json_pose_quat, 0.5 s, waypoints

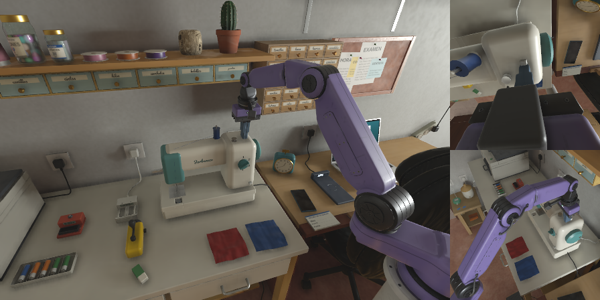R 623 -5 306, 10 -3 -99, -33 -94 0, 0. Camera 53 488 699, 69 -49 -53, -58 -82 0
{"arm": {"position": [0.623, -0.005, 0.306], "rotation": [0.008, 0.985, -0.166, 0.050], "gripper": 0.000}}

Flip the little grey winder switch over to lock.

{"arm": {"position": [0.615, -0.002, 0.314], "rotation": [0.009, 0.985, -0.166, 0.051]}}
